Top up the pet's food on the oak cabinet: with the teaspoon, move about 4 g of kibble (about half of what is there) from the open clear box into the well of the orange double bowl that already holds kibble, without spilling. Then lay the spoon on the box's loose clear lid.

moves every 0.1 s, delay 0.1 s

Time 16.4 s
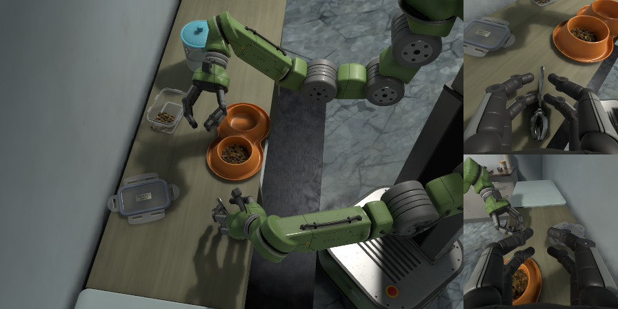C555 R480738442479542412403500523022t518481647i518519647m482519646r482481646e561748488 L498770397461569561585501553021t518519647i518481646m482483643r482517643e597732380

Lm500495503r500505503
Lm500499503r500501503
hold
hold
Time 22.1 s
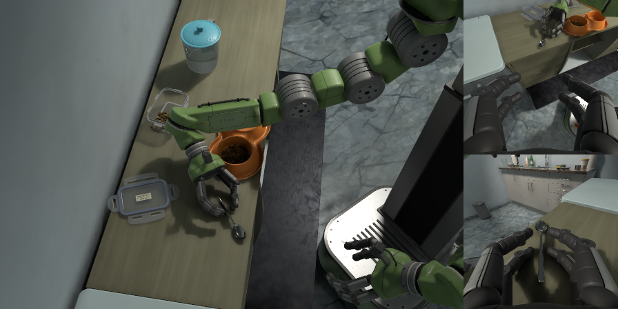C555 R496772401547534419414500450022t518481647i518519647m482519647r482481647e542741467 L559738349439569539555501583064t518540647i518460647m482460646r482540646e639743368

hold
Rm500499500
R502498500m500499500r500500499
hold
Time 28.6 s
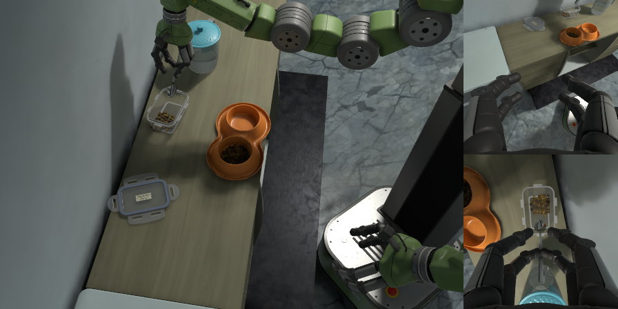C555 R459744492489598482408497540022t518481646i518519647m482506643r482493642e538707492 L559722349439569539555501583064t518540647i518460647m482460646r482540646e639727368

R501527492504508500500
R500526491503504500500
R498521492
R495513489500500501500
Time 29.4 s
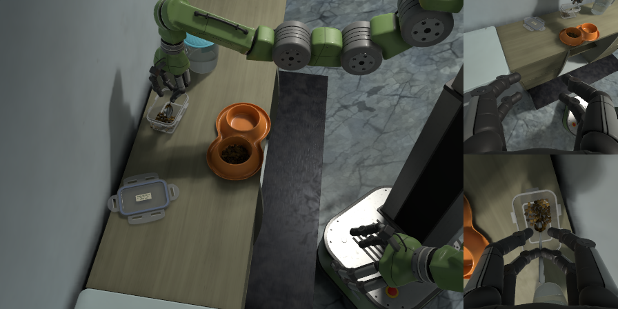C555 R454757483488598486411495546022t518481646i518519647m482506643r482493642e537713486 L559722349439569539555501583064t518540647i518460647m482460646r482540646e639727368

R493499485
R493498487
R495499488
R497499490498500502500
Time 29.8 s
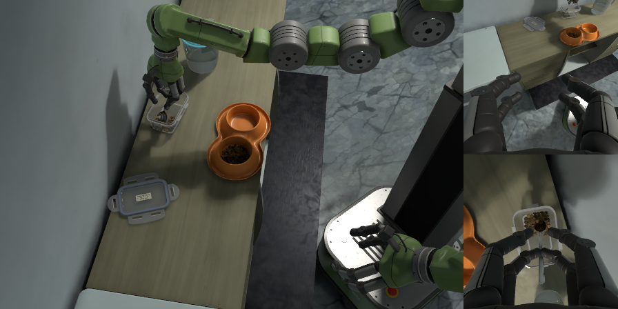C555 R451757477488598486411495546022t518481646i518519647m482506643r482493642e535710483 L559722349439569539555501583064t518540647i518460647m482460646r482540646e639727368

R498500494495500503500
R502502500491500505500
R506503506487500508500
R508505510484500510500
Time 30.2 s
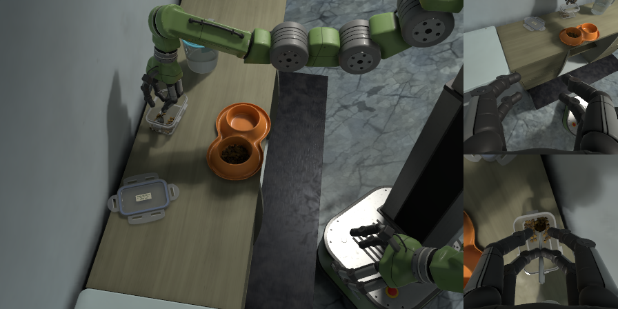C555 R451758476481595475412495547022t518481646i518519647m482506643r482493642e538716486 L559722349439569539555501583064t518540647i518460647m482460646r482540646e639727368

R508505511482500510500
R508505510482500510500
R507505509482500510500
R506503508483500510500
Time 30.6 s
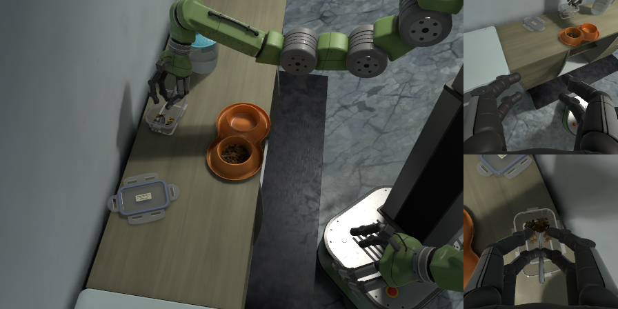C555 R453760480467580451413494549022t518481646i518519647m482506643r482493642e546727494 L559722349439569539555501583064t518540647i518460647m482460646r482540646e639727368

R506500507484501509500
R508496506485503509500
R509494505486505509500
R511493504487507509500
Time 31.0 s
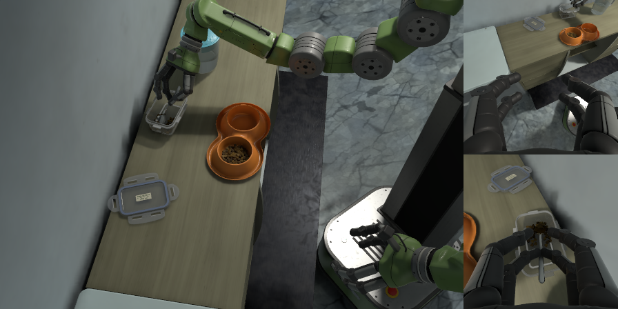C555 R455759482457566439416494553022t518481646i518519647m482506643r482493642e554735498 L559722349439569539555501583064t518540647i518460647m482460646r482540646e639727368

R513491504487508509500e527526500
R515490503487509509500e528527498
R516491501488508509500
R520491496492503506500
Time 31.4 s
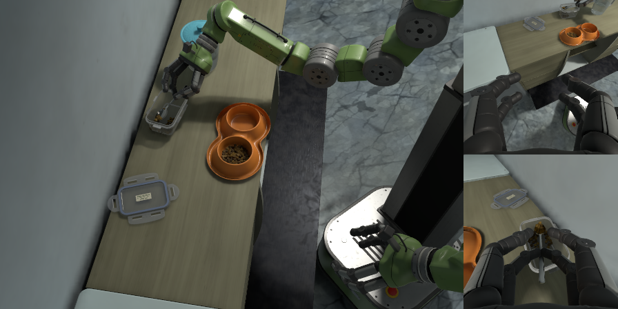C555 R460755483442548435423494564022t518481646i518519647m482506643r482493642e566745498 L559722349439569539555501583064t518540647i518460647m482460646r482540646e639727368

R526493490495497504500
R530494486497492502500
R533497484498489501500
R533498483499488500500
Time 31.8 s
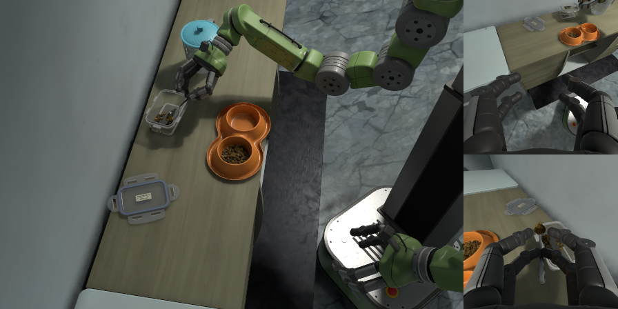C555 R471753478445543428419494558022t518481646i518519647m482506643r482493642e574749495 L559722349439569539555501583064t518540647i518460647m482460646r482540646e639727368

R533500483500488500500
R533500482500488500500
R534501482500487500500
R534502482500487500500
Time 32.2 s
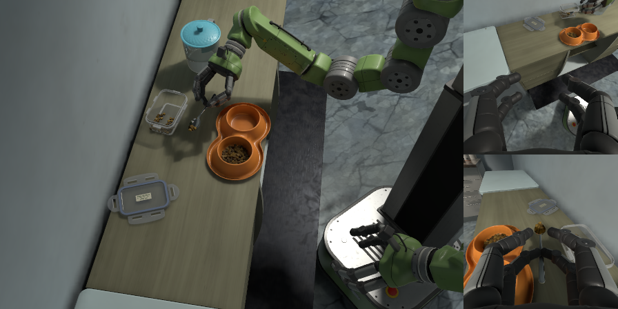C555 R485753471457542420411494545022t518481646i518519647m482506643r482493642e579751493 L559722349439569539555501583064t518540647i518460647m482460646r482540646e639727368

R533502482499487500500
R533504482499488499500
R532505482500488499500
R528505484500489500500
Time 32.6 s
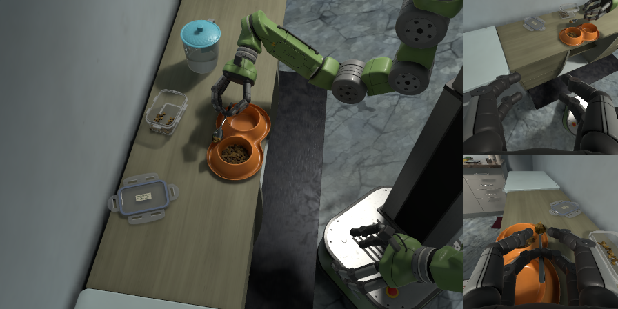C555 R498755463471542414405494530022t518481646i518519647m482506643r482493642e585752490 L559722349439569539555501583064t518540647i518460647m482460646r482540646e639727368

R523505488500491500500
R515503493
R507501497500497500500
R502500499
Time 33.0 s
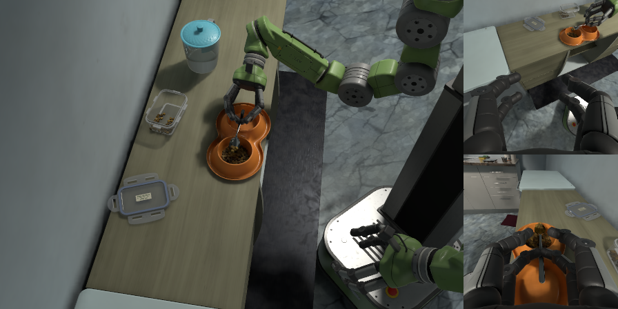C555 R505756460478542412403494522022t518481646i518519647m482506643r482493642e588753489 L559722349439569539555501583064t518540647i518460647m482460646r482540646e639727368

hold
hold
hold
hold
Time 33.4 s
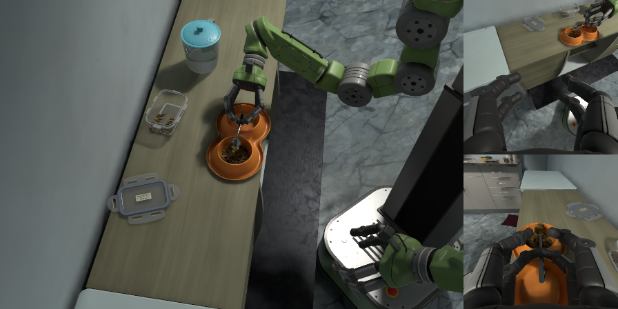C555 R505756460478542412402494521022t518481646i518519647m482506643r482493642e587753489 L559722349439569539555501583064t518540647i518460647m482460646r482540646e639727368

hold
hold
R501500501
hold
